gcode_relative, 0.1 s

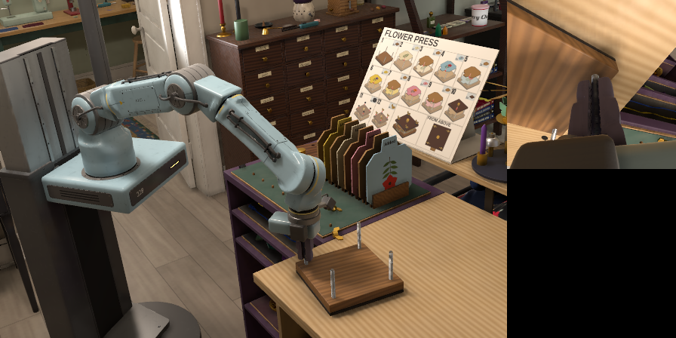R 719 -189 56, 0 -1 -100, -100 4 0, 7. Base. Camera 1143 -1207 788, -42 80 -42, 90 42 -10

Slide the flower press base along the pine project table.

G91 G1 X-3.1 Y1.2 Z0.0 A0.0 B0.0 C0.0 S0.0
